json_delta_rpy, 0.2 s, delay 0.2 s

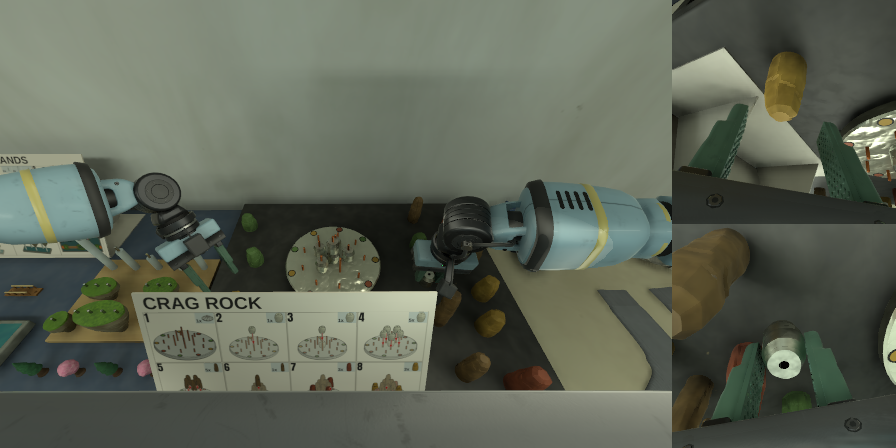R 429 -215 81, 15 -1 -99, 9 100 0, 33. L 408 255 108, -32 -38 -87, 78 -63 -1, 56. Base. Head 0 46. Camera 127 0 568, 70 0 -72, 0 -100 0

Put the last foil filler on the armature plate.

{"right": {"position": {"x": 10.8, "y": 53.0, "z": 14.4}, "rotation": {"roll": -0.3, "pitch": 0.1, "yaw": 9.5}, "grip": 0.27}}
